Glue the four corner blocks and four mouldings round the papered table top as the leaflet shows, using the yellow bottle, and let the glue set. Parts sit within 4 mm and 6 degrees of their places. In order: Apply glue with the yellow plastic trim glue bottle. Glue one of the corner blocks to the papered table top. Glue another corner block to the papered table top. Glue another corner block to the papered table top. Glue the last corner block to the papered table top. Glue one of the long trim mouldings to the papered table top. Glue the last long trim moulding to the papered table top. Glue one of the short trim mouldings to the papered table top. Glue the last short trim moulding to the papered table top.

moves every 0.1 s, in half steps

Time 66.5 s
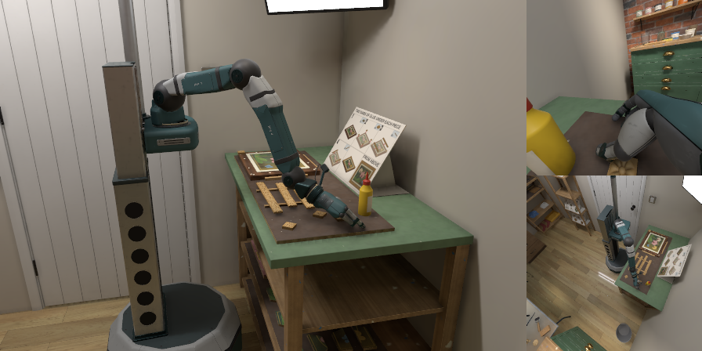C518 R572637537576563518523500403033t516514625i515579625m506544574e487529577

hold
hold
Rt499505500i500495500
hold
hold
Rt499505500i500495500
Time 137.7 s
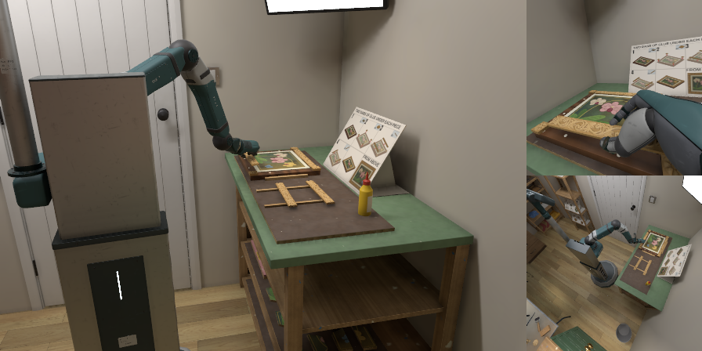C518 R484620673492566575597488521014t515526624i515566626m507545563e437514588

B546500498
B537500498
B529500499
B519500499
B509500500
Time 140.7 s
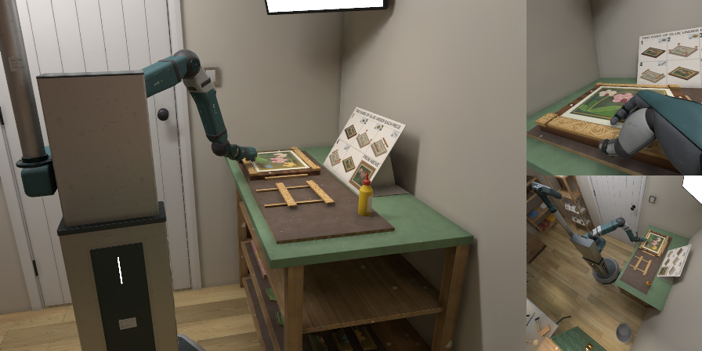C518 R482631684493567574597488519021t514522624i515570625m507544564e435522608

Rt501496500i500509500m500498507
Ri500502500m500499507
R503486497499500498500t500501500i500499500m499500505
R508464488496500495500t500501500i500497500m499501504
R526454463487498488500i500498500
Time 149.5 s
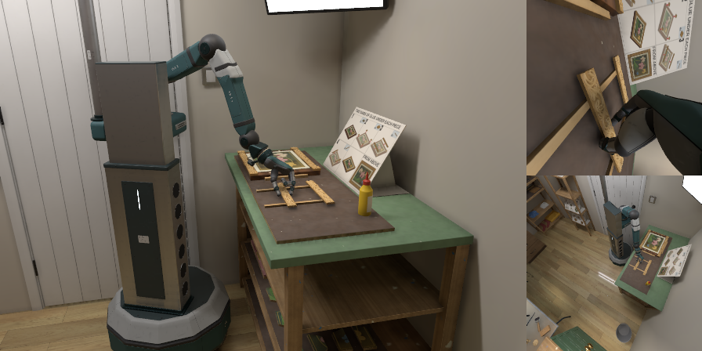C518 R520635597510581442599500517016t515524625i515566626m506543574e455510636

Rt501514496i502486495m500500497
Rt501517496i502485495
Rm500500497
Rm500500497
Rm500500497
Rm500500497
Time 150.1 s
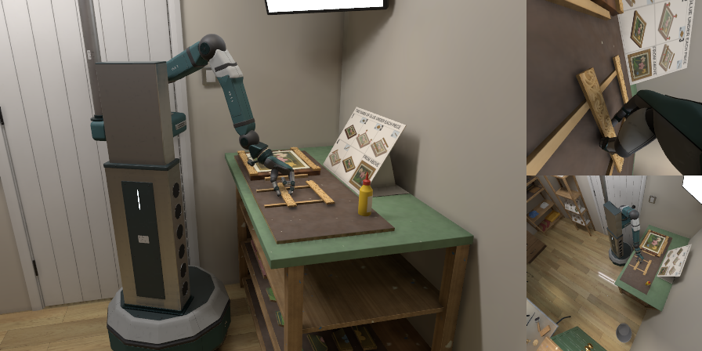C518 R520635597510581442599500517014t515525624i515565625m506544570e455510636

R502488504
R506466508500498500500m500500497
R517454532501492502500
R535458564499484503500
R552466589499478503500m500501497
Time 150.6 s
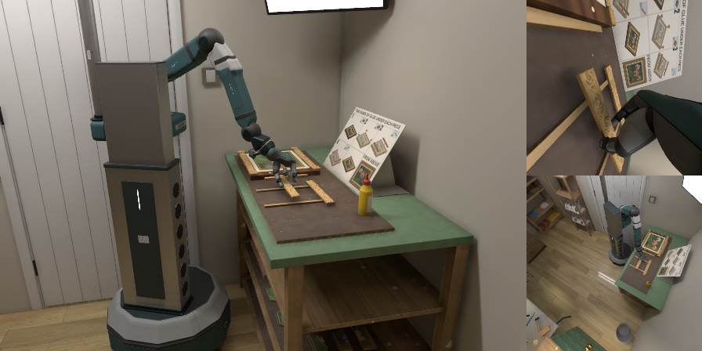C518 R523628603512581443598501522014t515525624i515565625m506544565e454504640

R561470601500476504500
R561472602500476504500
R558472599499478503500
R548478584499480503500
R537484563499486503500
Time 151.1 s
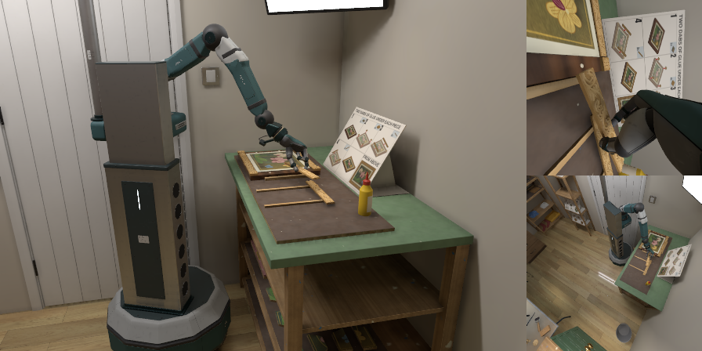C518 R538621627521581445591504541015t515525624i515565625m506545563e456500653

R521490541501492502500
R510496520
R503498507
hold
hold
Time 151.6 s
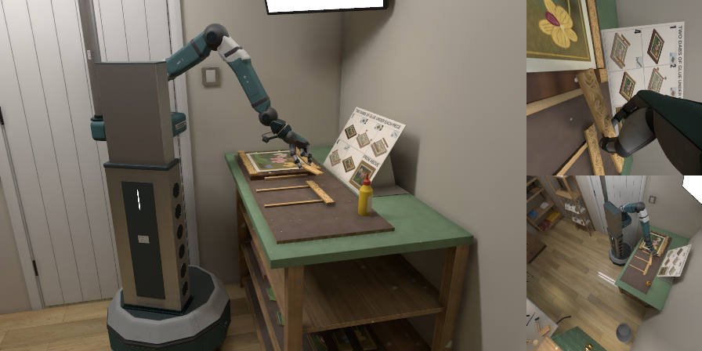C518 R541620632522581446590505544015t515525624i515565625m506545563e457500656

B498500502
B492500509
B483500520
R499500498 B472499532
R500500500 B463499542
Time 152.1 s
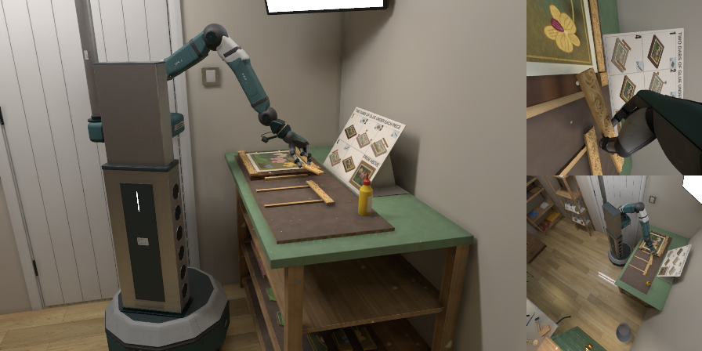C518 R541620634525581447587505549015t515525624i515565625m506545563e456500653

B455498550
B448497558
R500500500500498500500 B441497567
R500498500 B436496572
B431495579
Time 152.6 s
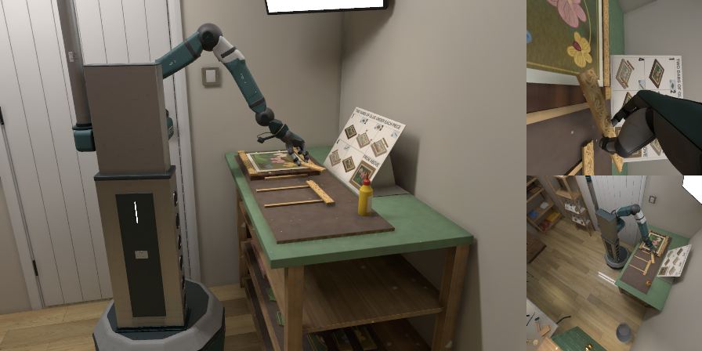C518 R539620641536581454574505567015t515525624i515565625m506545563e452500641

B428494583
B426494583
B427494582
R499502503 B426494583
B429494581
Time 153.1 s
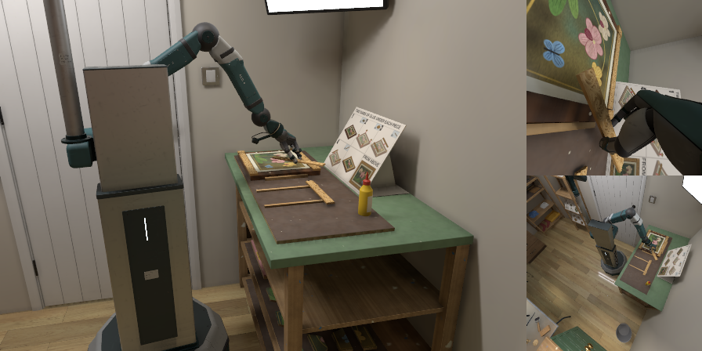C518 R534620650548581467551505586015t515525624i515565625m506545563e451500625

R500500500500500500500 B432495576
B437496570
R501500502 B443496564
B450497558
B457497548
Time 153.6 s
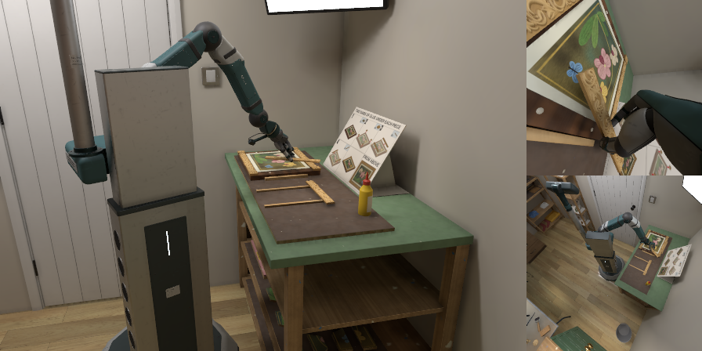C518 R529620656555581480528505596015t515525624i515565625m506545563e455500611

R501500502 B465498538
B475499528
R500500500 B485499516
R500500500
hold
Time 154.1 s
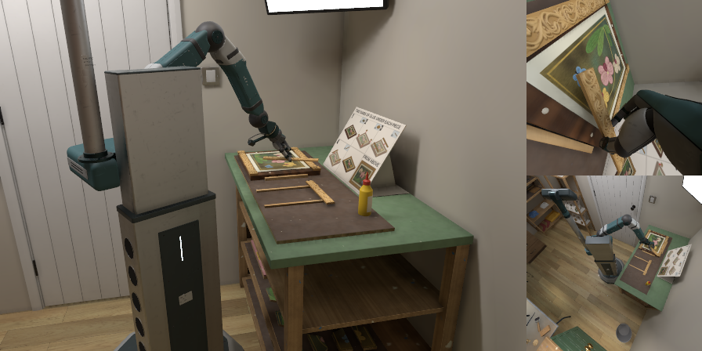C518 R528620657556581484520505598015t515525624i515565625m506545563e457500605

hold
hold
hold
hold
hold
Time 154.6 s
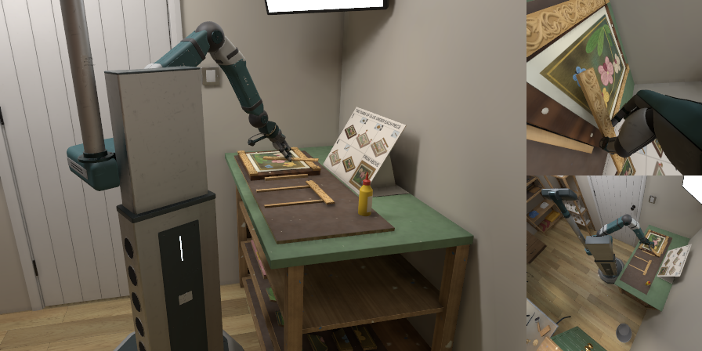C518 R528620657556581484520505598015t515525624i515565625m506545563e457500605

hold
hold
R492500527500494500500
R481500560498490501500
R471502594498484501500
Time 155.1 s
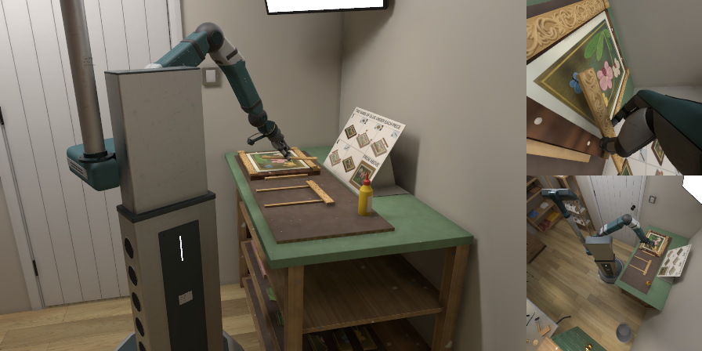C518 R526620662557581486516506598015t515525624i515565625m506545563e456501608

R465502614498480501500
R458502630498478501500
R456502635498478501500
R457500637498478501500
R457500637498480501500
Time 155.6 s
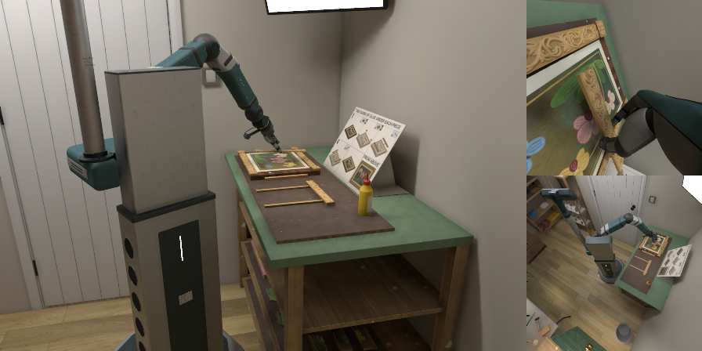C518 R517621694558581494498508600015t515525624i515565625m506545563e451511620

R455500637498480501500
R455502637500482500500
R457504632500482500500
R461508620500484500500
R471522581500490500500
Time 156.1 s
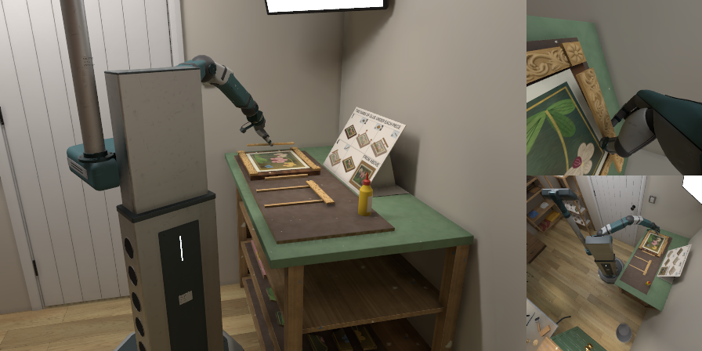C518 R507622727558582501483510598015t515525624i515565625m506545563e445530633

R483536544
R493528516502498499500
hold
hold
hold
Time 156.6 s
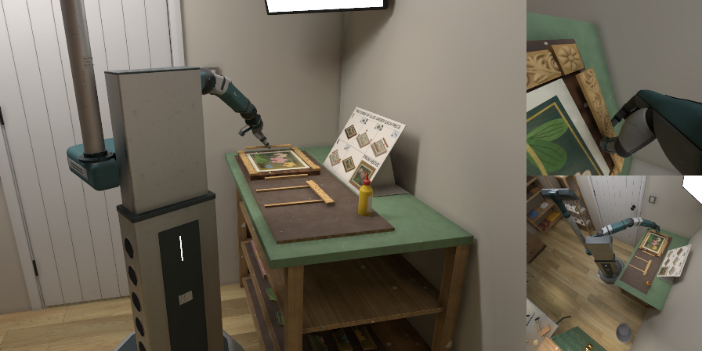C518 R505627733558582503481510598015t515525624i515565625m506545563e444539635

R500510500
R500518500
R499522498
R500516500
R499512498
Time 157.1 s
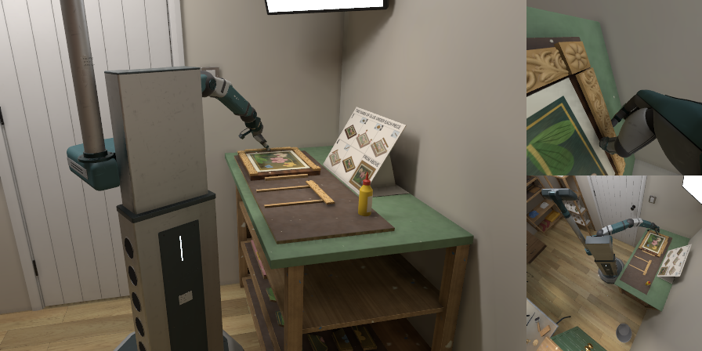C518 R505630733558582503481510598015t515525624i515565625m506545563e444542636

hold
R500500500
hold
R500500500498500501500t501512497i502490497
Rt500504499i500496499
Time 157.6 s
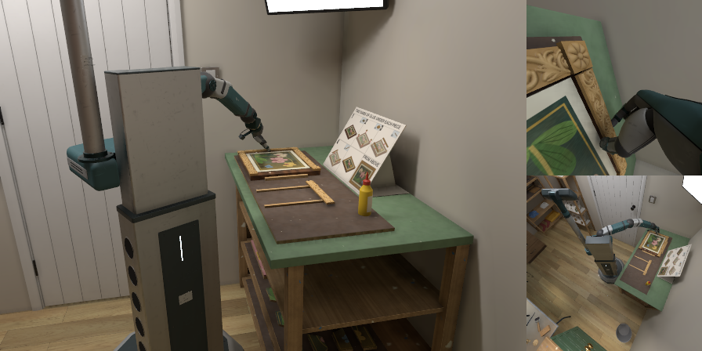C518 R505631733558582503481510598015t515525624i515565625m506545563e445542636

Rt500499500i500501500
Rt500496500i500503500
Rt500495500i500505500
Rt500492500i500509500m500499505
Rt501495500i500507500m500498507
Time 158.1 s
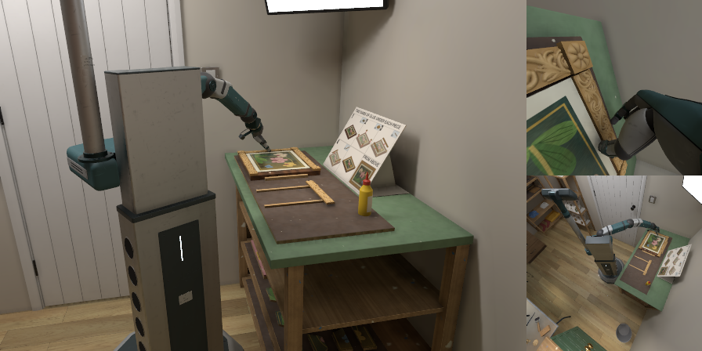C518 R505631733557582503481511598025t514519624i515573625m506544565e445543636

Rt501498500m500498508
R499496498m500500506
R502476488502502499500m500501504
R506456472503504501500m500501503
R515456431503510503500
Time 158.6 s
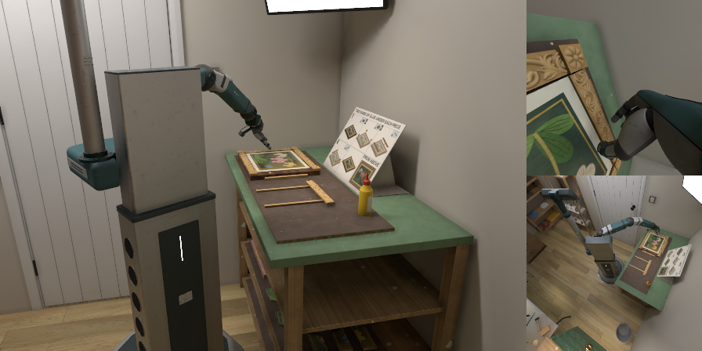C518 R505625729557582502483509598026t515518624i515575625m506543573e445536635

R523470393502516506500
R529480369504522505500
R532484362504524505500
R533484359504524505500
R533484359504524505500
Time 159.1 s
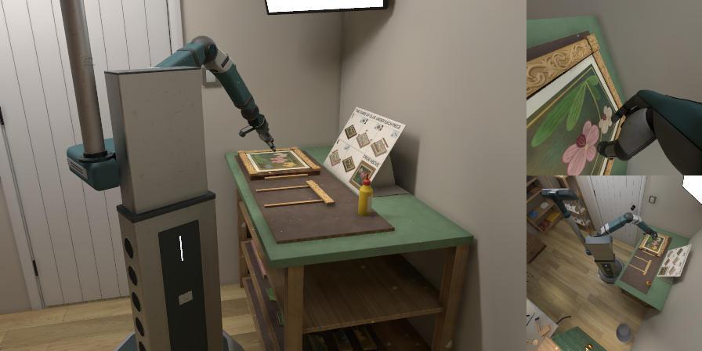C518 R512620696554584496501504600026t515518624i515575625m506543574e449511623

R535484358504526505500
R535484358504528505500
R535484363504528505500
R533486374503526503500
R526490401502520504500
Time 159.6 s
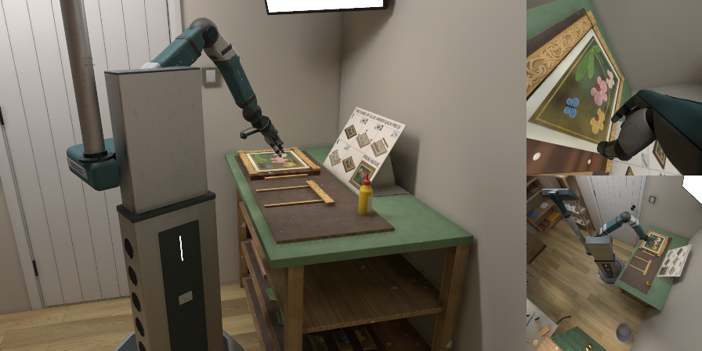C518 R519616663549586488524500597026t515518624i515575625m506543574e452497608

R520492427501516502500
R514496460
hold
hold
hold
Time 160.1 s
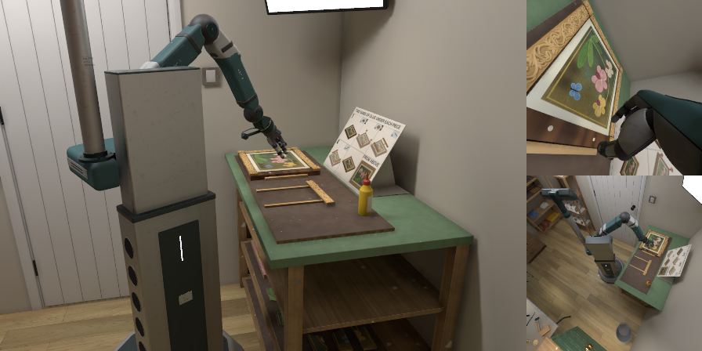C518 R521615656548586486528500596026t515518624i515575625m506543574e453495604

hold
R499500498
B501500498
B506500491
B514500482
B523500474
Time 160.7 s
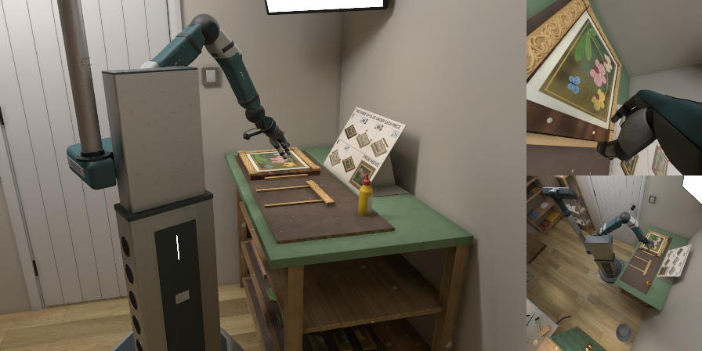C518 R523615653548587484532500595026t515518624i515575625m506543574e453495604

R499500503 B530499469
R500500500 B537499461
B543499453
R500500500 B550499446
R500500500 B555498436
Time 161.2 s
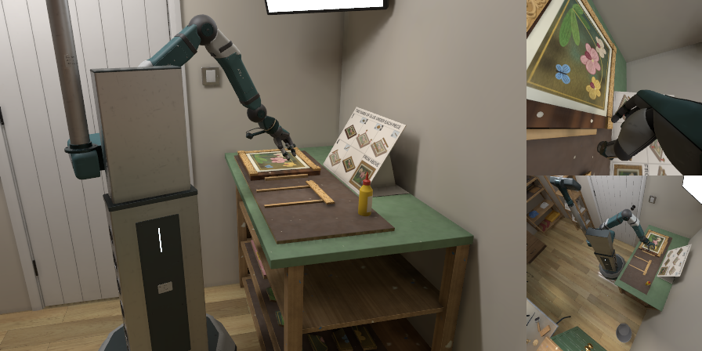C518 R528615649544586475549500587026t515518624i515575625m506543574e451495612

B559497429
B562497422
B564497421
R502500499 B566496416
B567496413
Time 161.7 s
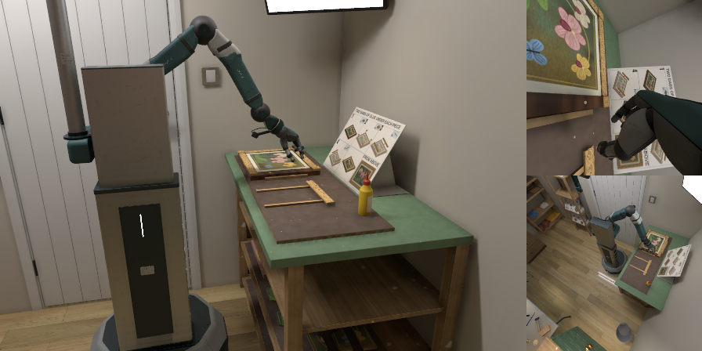C518 R535615640535586464572500569026t515518624i515575625m506543574e449495627

B567495413
B566495415
B564496418
B561496423
B557496427
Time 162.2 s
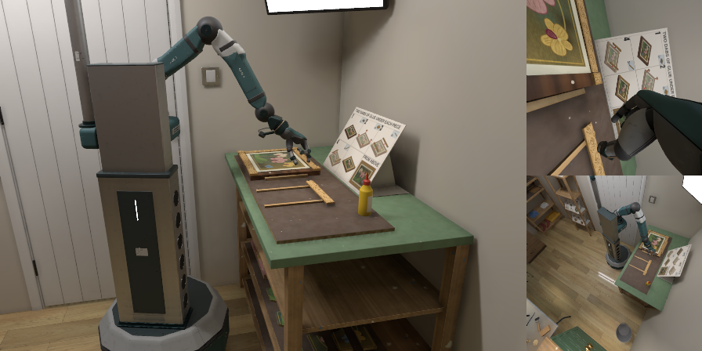C518 R538615630524586456588500548026t515518624i515575625m506543574e453495641

B552497432
B547497441
R500500500 B540498448
R500500500 B534498456
B526499466
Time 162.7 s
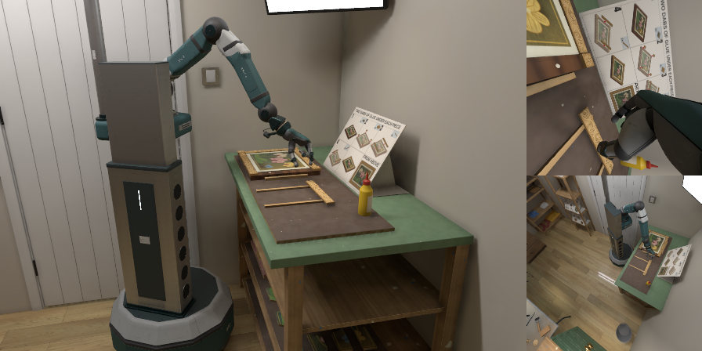C518 R538615621514586452596500528026t515518624i515575625m506543574e457495650

R500500500 B519499476
B511499486
R498500501
hold
R500500500
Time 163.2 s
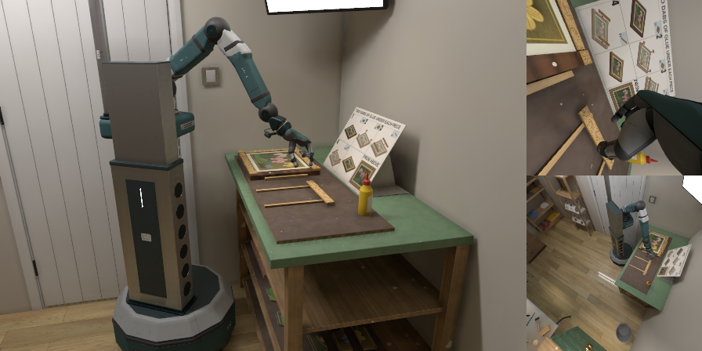C518 R538616621512586451597500525026t515518624i515575625m506543574e459495652

hold
hold
hold
hold
hold
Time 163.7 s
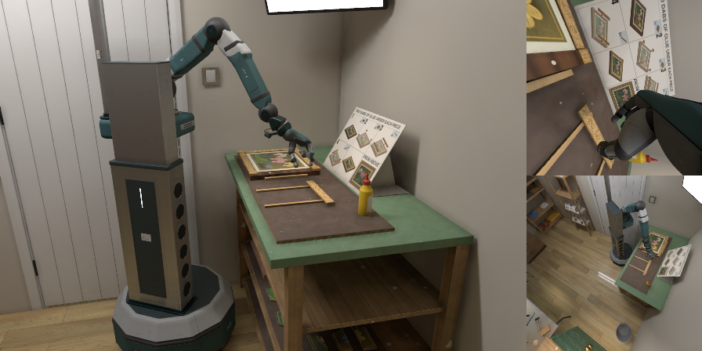C518 R538616620512586451597500524026t515518624i515575625m506543574e459495652

hold
R517502484497500499500t500499500i500501500 B500500500
R536504468495498498500
R552516453493498499500
R552528448493498499500i500501500
